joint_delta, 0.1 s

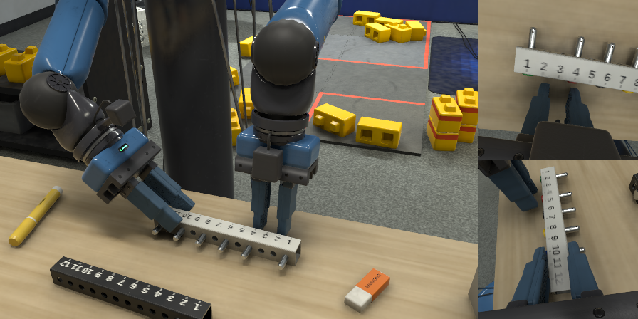R joints 17 -25 98 56 -61 91, 363 -133 29, 52 60 -61, 75 -66 0, 25. L joints -34 2 88 1 -80 -8, 414 -16 18, 13 -12 -98, -66 -75 0, 23. Torso joints 773. Camera 895 -204 427, -82 25 -52, 31 95 -3

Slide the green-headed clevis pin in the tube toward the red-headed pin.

R500500500499499501475 L539508490506500461500
